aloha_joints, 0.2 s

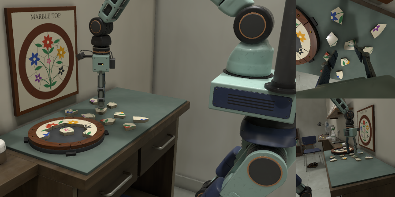R joints -3 48 -3 96 4 37 -33, 557 8 69, 0 0 -100, 52 -86 0, 66. Torso joints 368. Base. Camera -116 1009 468, 41 -86 -31, -90 -44 4
[-0.054, 0.834, -0.054, 1.667, 0.070, 0.638, -0.581, 0.48, 0.368, 0.000, 0.000, 0.000]

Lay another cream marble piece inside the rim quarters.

[-0.032, 0.854, -0.058, 1.643, 0.066, 0.637, -0.595, 0.48, 0.368, 0.000, 0.000, 0.000]
